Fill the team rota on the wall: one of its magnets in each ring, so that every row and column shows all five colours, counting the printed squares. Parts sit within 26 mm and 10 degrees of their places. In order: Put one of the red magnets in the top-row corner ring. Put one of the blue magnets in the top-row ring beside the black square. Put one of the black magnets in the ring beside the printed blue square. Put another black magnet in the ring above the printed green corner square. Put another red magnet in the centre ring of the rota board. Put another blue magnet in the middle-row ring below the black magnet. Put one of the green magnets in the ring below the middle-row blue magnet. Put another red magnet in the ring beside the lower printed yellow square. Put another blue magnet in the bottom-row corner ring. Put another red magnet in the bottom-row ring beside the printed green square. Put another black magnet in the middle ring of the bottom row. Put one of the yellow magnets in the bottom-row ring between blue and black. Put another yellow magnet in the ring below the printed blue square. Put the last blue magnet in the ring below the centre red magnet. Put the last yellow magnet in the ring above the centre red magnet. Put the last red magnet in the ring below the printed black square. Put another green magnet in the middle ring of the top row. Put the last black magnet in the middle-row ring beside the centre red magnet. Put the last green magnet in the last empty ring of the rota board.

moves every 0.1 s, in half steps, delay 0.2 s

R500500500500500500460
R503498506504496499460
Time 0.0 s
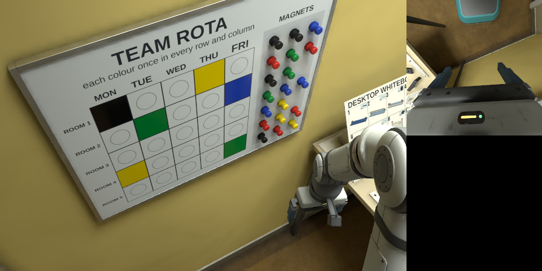C551 R564727362500600500401500487110e561592309

R505494517509492497460
R509490530516486496460
R514486542521482494460
R515482549524478491460
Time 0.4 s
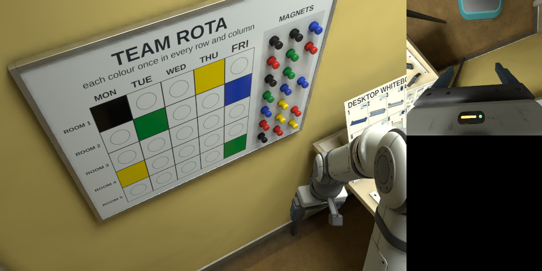C551 R566726367502600509402504479085e561591308

R512478551527476491460
R509474551527476491463
R510472548527476491500
R507470548526476490500
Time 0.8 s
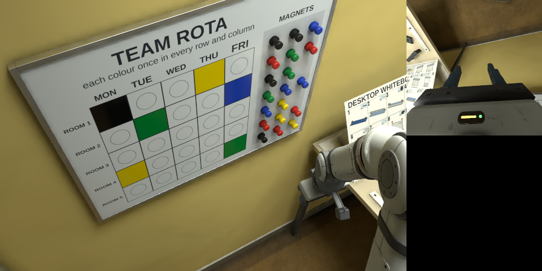C551 R569721378505596529408516464049e561590306

R505466547526476490500
R503464547526476490500
R503462544526476490500
R501460543526476490500
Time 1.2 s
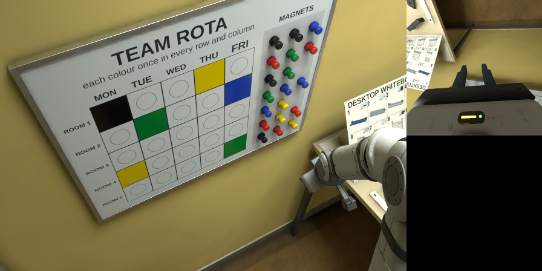C551 R570715387506589546416529454035e562589303

R497458541526478490500
R496456539526478490500
R493454537526476487500
R492452535526476487500
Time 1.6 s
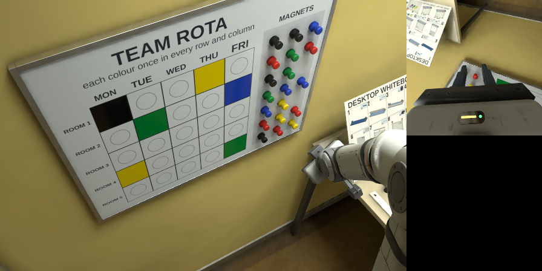C551 R569704397503576565430548447035e562588300

R489450532526478487500
R486450529527478488500
R485450528526478490500
R485448525524478488500
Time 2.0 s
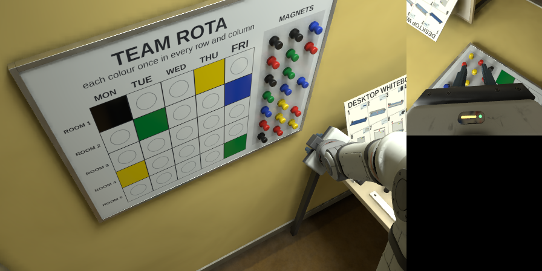C551 R567695403498564577443563447035e562587297

R482446522526478487500
R481446518527478485500
R478446515526478487500
R478444512526478487500
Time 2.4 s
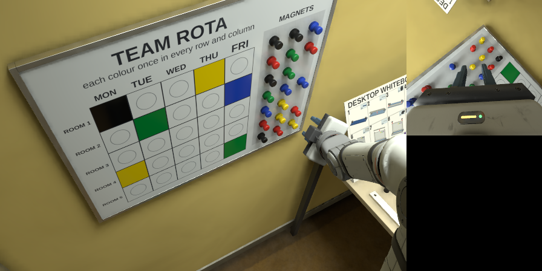C551 R562682408489547588461579453035e562587294

R476442509527478488500
R473444506527478488500
R473444503527480485500
R473444500527480485500
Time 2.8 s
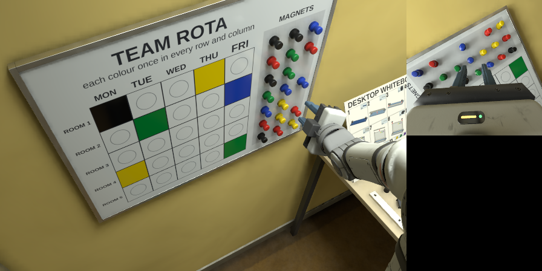C551 R558671410479532592475589463035e562586291

R472444496527480488500
R471444492527480488500
R471444489529480487500
R472448488527480488500
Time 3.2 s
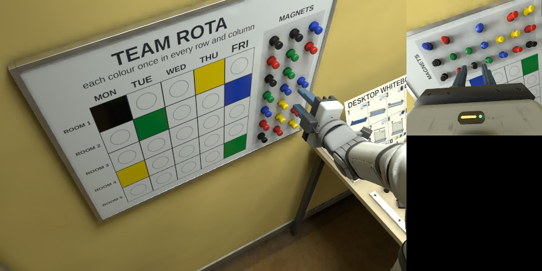C551 R551659409468516593489597480035e561585288

R474454486524482491500
R481466488519488494500
R486476491512492495500
R492486494507494496500
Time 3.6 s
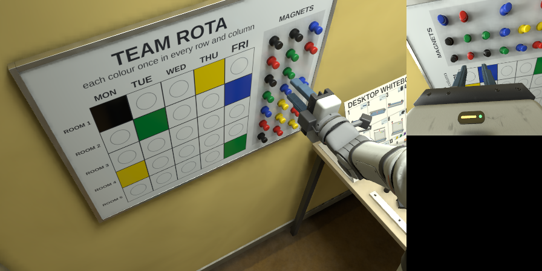C551 R546648406457502590499600497035e561585285

hold
hold
hold
R500500503
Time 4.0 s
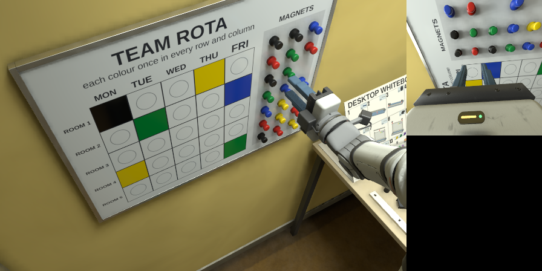C551 R545647406455500589500600500035e561585285

R498502524
R494506544
R494510552
R495508551
R491502541
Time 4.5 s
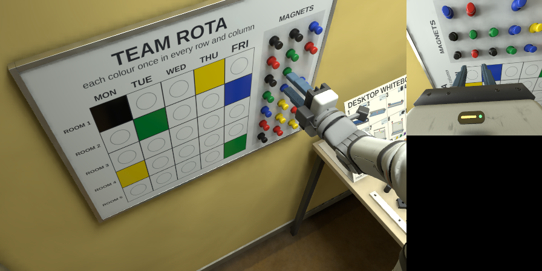C551 R544648412455500589500600500035e562586292

R489500526
R492500512
hold
hold
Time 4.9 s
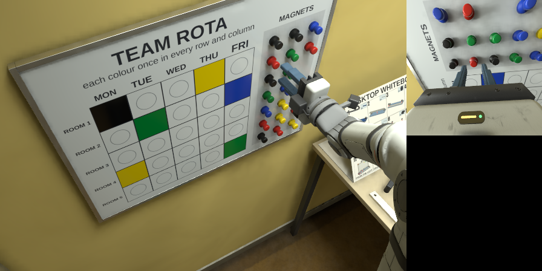C551 R542649420455500589500600500035e562588298

R492498518
R485496536
R486498532
R492498515500500500465
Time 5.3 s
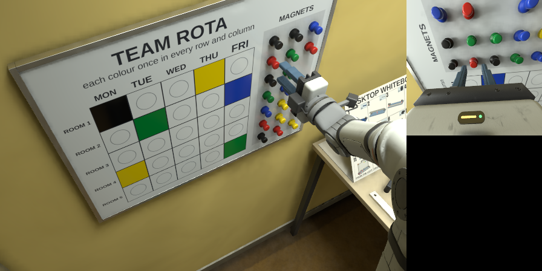C551 R541648424455500589500600500035e561589301

R497498503
R499500501
R500500503
hold
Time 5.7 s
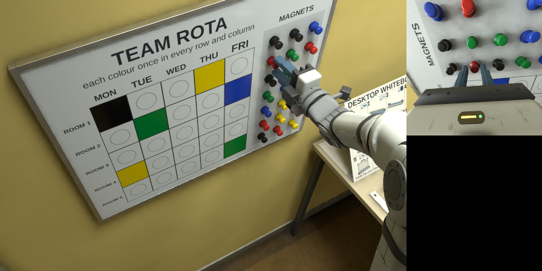C551 R540648426455501589500600499021e561589302

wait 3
R500498500
R506498489
R512498475
R516496455
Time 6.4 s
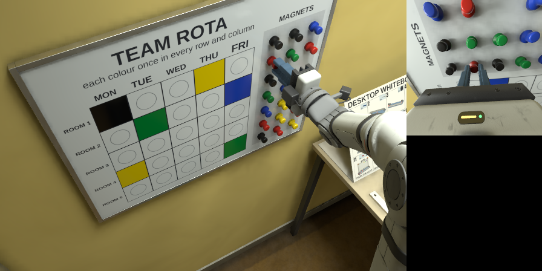C551 R540648426455501589500600499019e561589301

R513498450
R507498469
R502500490
hold
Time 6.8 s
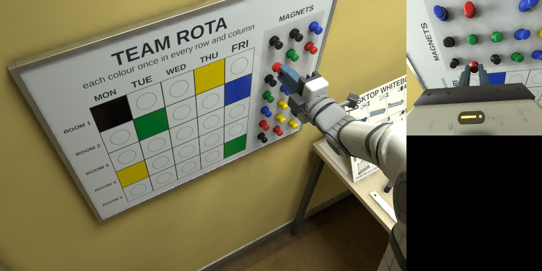C551 R543648417455500589500600500019e562587295

hold
R481494491501500501509
R461488482
R440484474
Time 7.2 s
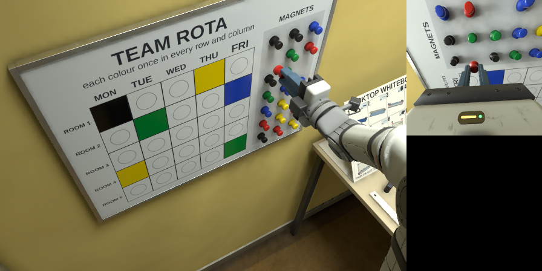C551 R541648416455500589500600500019e561587294

R427480472
R423482484
R426486503499500499509
R448490518
